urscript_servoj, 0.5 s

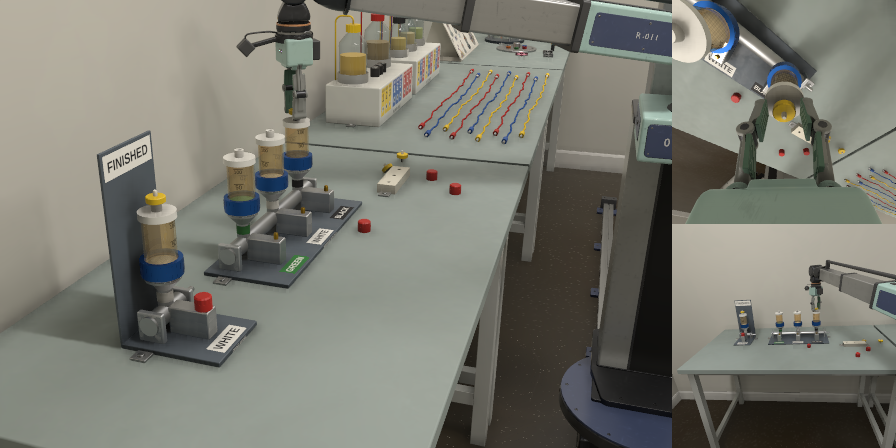R joints 66 98 191 191 0 -98 -16, 387 -763 211, 0 0 -100, -77 -64 0, 38. Torso joints 605. Base. Camera 1717 -230 560, -88 -30 -38, -32 95 0
servoj([1.1553, 1.7180, 0.191, 0.191, -0.0001, -1.7149, -0.2797])
rq_move(153)
set_torso([0.605])
set_base([0.000, 0.000, 0.0000])

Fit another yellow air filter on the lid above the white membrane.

servoj([1.1649, 1.7600, 0.191, 0.191, 0.0000, -1.7573, -0.2718])
rq_move(132)
